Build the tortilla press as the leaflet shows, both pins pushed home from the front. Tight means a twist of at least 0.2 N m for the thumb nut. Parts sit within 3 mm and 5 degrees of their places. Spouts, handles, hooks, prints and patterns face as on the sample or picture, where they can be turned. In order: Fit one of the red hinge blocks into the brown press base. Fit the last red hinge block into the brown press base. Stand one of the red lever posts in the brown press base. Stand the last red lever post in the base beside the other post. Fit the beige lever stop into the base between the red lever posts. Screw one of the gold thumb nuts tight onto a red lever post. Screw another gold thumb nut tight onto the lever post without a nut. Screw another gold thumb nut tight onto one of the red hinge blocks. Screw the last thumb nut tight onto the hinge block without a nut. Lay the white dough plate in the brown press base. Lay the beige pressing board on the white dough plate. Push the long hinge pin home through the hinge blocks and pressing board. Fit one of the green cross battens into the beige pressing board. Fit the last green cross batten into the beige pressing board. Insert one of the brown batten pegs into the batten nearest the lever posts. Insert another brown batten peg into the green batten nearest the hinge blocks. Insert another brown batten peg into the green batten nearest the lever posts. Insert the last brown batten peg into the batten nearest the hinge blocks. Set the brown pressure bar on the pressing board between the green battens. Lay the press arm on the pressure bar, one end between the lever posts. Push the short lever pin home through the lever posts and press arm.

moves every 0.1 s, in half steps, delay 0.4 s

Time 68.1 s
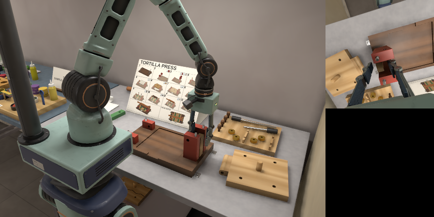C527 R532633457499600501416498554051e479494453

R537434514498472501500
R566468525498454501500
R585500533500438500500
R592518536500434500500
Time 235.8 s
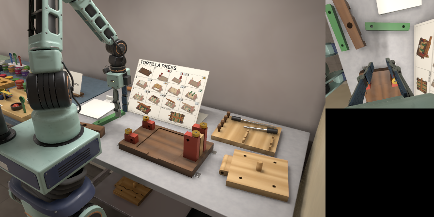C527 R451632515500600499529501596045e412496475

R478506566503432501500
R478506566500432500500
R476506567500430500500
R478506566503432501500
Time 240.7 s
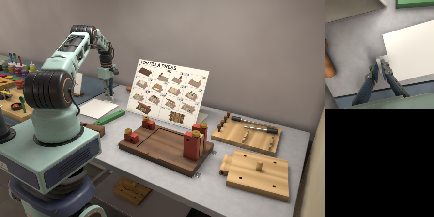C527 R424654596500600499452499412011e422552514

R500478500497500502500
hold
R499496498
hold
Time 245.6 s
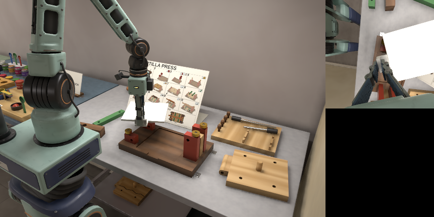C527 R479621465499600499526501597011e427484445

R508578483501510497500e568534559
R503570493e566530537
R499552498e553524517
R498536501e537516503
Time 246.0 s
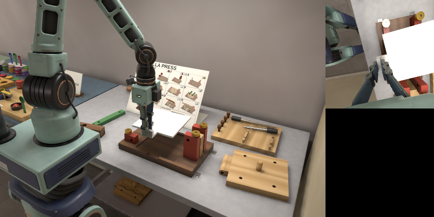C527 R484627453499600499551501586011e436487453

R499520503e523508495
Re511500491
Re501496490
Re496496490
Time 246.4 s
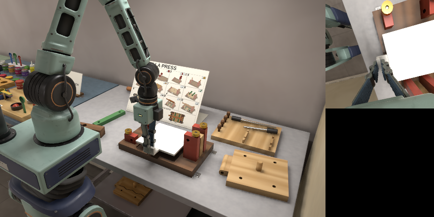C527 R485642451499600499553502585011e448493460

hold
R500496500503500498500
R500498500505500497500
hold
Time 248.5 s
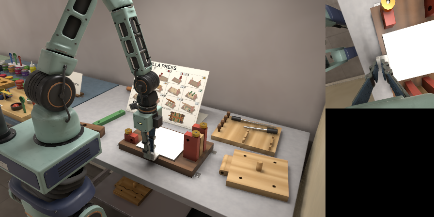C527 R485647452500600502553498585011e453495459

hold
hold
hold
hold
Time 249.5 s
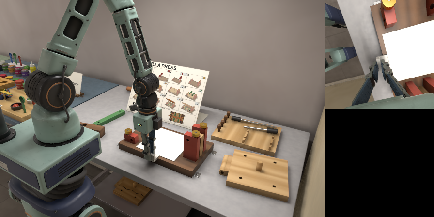C527 R485648452500600502553498585011e454496459

hold
hold
hold
R498484501
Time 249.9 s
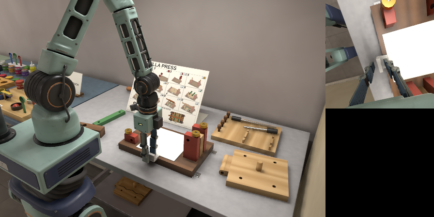C527 R485647452500600501553499585040e453496460

R500466500
R500444500
R503426501
R506416499
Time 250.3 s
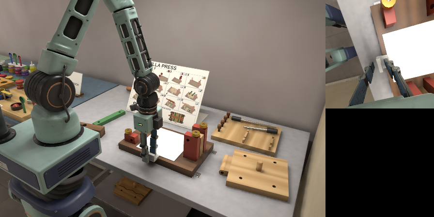C527 R485645452500600501553499585041e452495460

R512414497500502500500
R530418495498504501500
R549424495498504501500
R568438493498506501500
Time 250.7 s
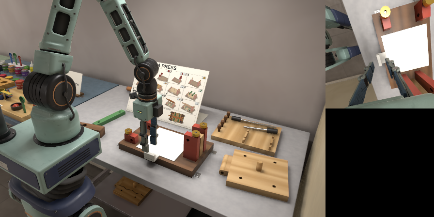C527 R486629452500600502553498585041e437488454

R582452491498506501500
R583474493498506501500
R578490493500506500500
R573498492499506498500
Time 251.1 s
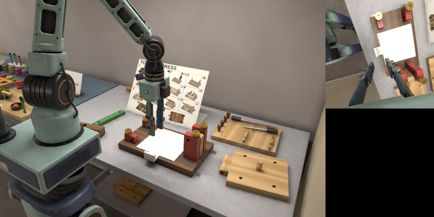C527 R497613450500600501557499582041e431485447

R575500491499506498500
R586506491500508500500
R599510488500510500500
R604516485499510498500
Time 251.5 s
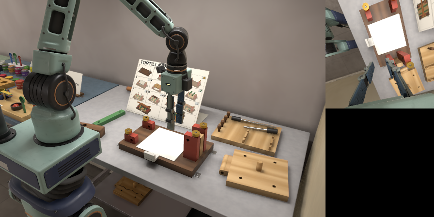C527 R512611449499600501560500580041e442490457

R603520483501510497500e583560519
R601526484501510497500
R600530482501510497500
R599534481501512497500
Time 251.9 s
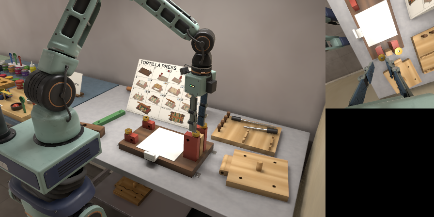C527 R533613446498600500565501576041e459500463

R596538480501512497500
R593544482499512498500
R591546479499512498500
R586548479501510497500
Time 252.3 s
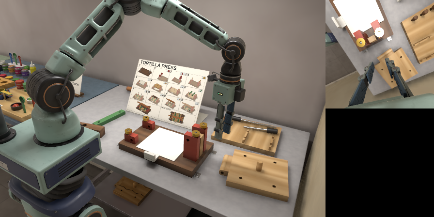C527 R555619442498600500571501570041e478516464

R575546481501510497500
R557536486501508497500
R539524490500506496500
R520510494
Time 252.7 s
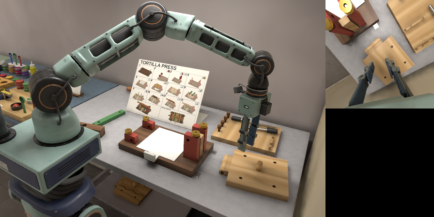C527 R577631437498600500578502563041e494534457

R506502501501500497500
R501498502
hold
hold
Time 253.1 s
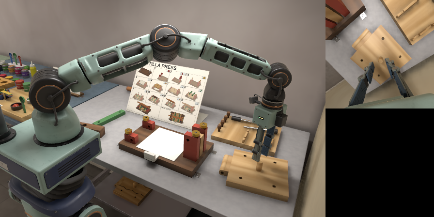C527 R584636435499600500580501560041e500545451

hold
hold
hold
R502516499
R502532499
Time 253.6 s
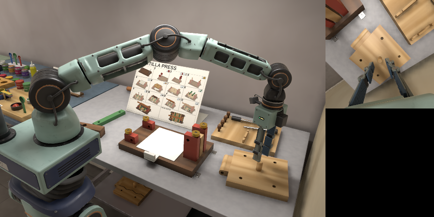C527 R584635436499600500580500561041e500545451

R500544500
R500546500
R500544500
R500534500
R500518500
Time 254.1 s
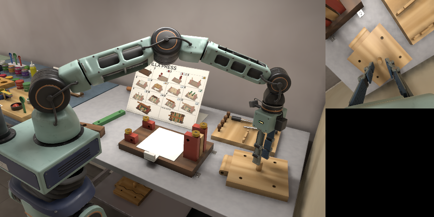C527 R584641435499600500580501561041e501548451

R500506500
hold
hold
R500500500500500500460
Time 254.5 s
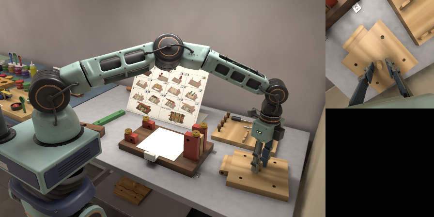C527 R584648435499600500580500561041e502551450

hold
hold
hold
hold
hold
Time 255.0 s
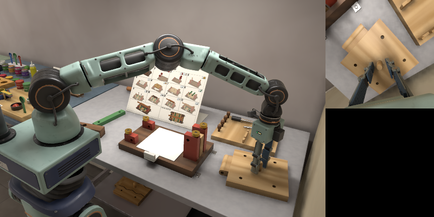C527 R584649435499600500580500561031e502552450

hold
hold
R498484501
R500466500
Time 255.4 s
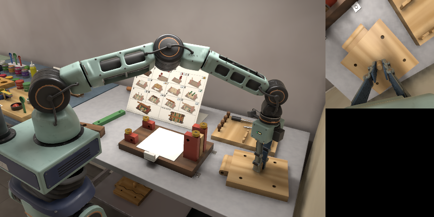C527 R584649435499600500580500561019e502552450

R501434502e492474505
R502412499
R500400500
R499402498
R500406500
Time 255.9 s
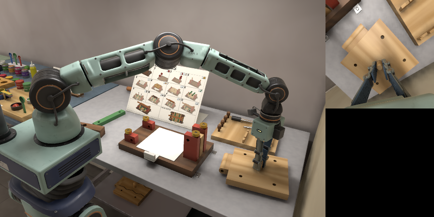C527 R584640435499600500580500560019e501549451

R499410498
R496410500
R485410507
R462424519500502500500
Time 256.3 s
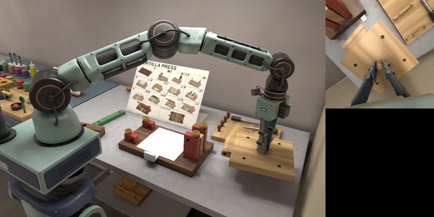C527 R584621435499600500580501560019e498540450

R439442531500504500500
R418464542500506500500e430428562
R407482547
R404494546499504503500
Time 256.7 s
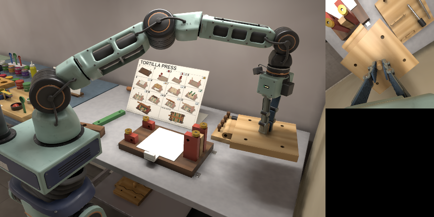C527 R581606437500600500580500560019e494530451

R405494545499506503500
R407494544499506503500
R407494547499504503500
R407494547502504503500
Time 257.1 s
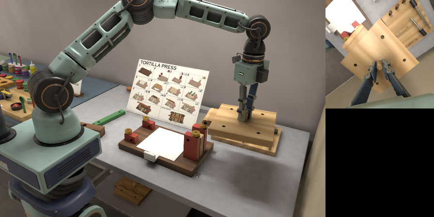C527 R561602447501600500582499557019e476514464

R405494548502506503500
R407494544499506503500e424466510
R407494547501504502500
R406494549501504502500
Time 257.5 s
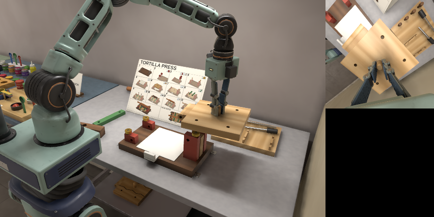C527 R541602457501600500585500553019e458503469

R408494546499506503500
R410504545
R418520542502504503500
R438544529
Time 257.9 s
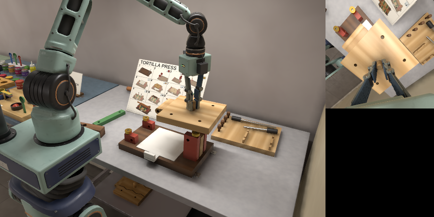C527 R518603469501600500587500549019e440495469

R464562518501502502500
R484574508
R496572500
R501556497
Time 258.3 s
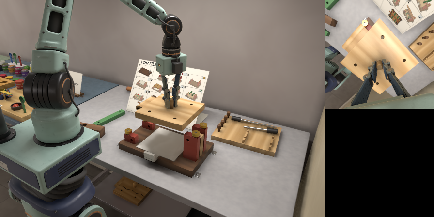C527 R502611477500600500588500547019e429492467

R502536499
R500512500
hold
hold
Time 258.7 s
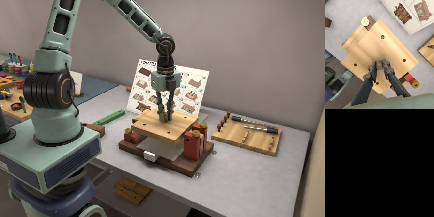C527 R501625477500600500589500546019e435497474

hold
hold
R497494499
hold
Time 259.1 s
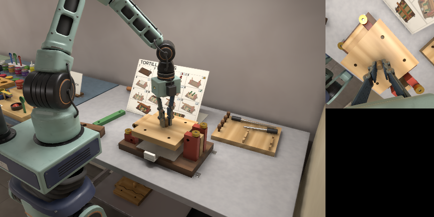C527 R501627477500600500589500546019e436498475

hold
R500492500
hold
hold
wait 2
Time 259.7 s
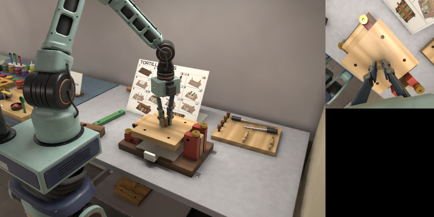C527 R501627477500600500589500546019e436498475

hold
R500502500
R502510499
R501514497e510512513
R501510497e508510509
R502504499e505506504
hold
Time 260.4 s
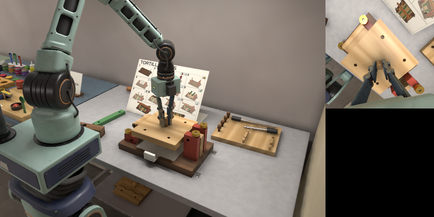C527 R501629477500600500589500546019e437499476

R500492500
hold
hold
hold
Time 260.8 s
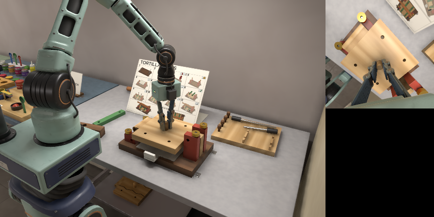C527 R501631477500600500589501546019e438500478

R500496500
R500500500501498502500
R500504500
R499506498
R499504498
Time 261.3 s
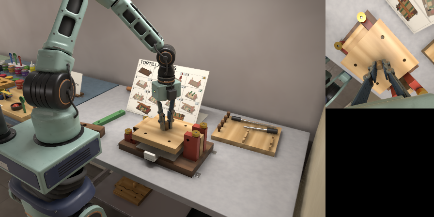C527 R501631477500600500589500546019e438500478

R499504498
R500504500
R498504501
R500504500
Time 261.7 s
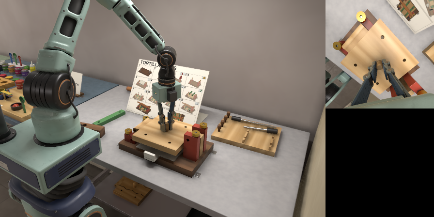C527 R501633477499600500588501547019e440501478

R499504498
R499504498
R500504500
R500504500
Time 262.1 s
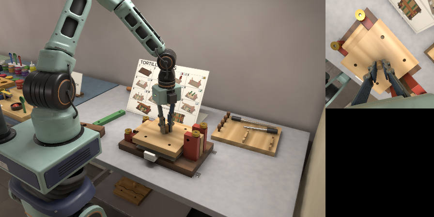C527 R501635477499600500588501547019e441502479

R500504500
R499504498
R499504498
R500504500
